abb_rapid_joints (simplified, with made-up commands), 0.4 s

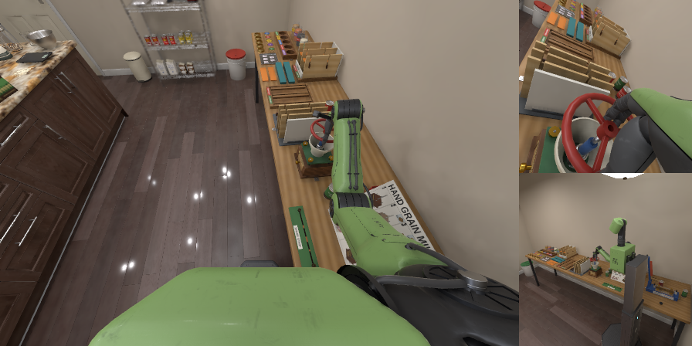R joints 35 13 84 -84 18, 650 -283 269, 0 0 -100, 93 -37 0, 77, tips 15 0 124, 24 92 125, 6 93 125, -10 42 57. Torso joints 922. Base. Head 0 58. Camera 119 -1 803, 53 0 -85, 0 -100 0
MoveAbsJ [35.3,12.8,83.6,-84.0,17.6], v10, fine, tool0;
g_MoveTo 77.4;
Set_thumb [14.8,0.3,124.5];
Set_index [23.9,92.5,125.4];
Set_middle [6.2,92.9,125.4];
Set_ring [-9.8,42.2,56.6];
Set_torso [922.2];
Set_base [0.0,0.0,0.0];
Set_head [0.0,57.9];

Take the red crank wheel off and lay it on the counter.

MoveAbsJ [35.9,13.0,84.6,-85.5,17.4], v30, fine, tool0;
g_MoveTo 62.8;
Set_thumb [16.1,32.9,122.3];
Set_index [22.7,75.9,125.3];
Set_middle [6.0,77.4,124.1];
Set_ring [-10.8,43.1,55.7];
Set_base [-0.1,0.0,0.0];
